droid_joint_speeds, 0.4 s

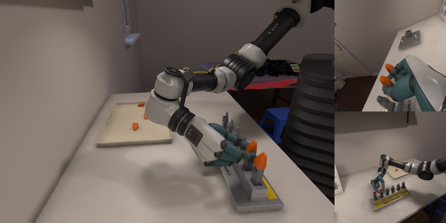R joints 37 26 65 94 -101 -6, 493 -209 97, -55 73 -40, 80 60 -1, 7, tips 18 31 124, 15 61 125, 7 45 63, -10 43 56, -22 41 50. Torso joints 329. Base. Camera 867 -147 366, -73 -53 -44, -57 82 -4

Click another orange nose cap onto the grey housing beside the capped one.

[-0.01, 0.01, 0.07, 0.03, 0.00, 0.06, 1.00, 0.002, 0.030, -0.017, 0.008, -0.032, -0.019, 0.000, 0.000, 0.000, 0.000, 0.000, 0.000, 0.000, 0.000, 0.000, 0.000, 0.000, 0.000, 0.000]
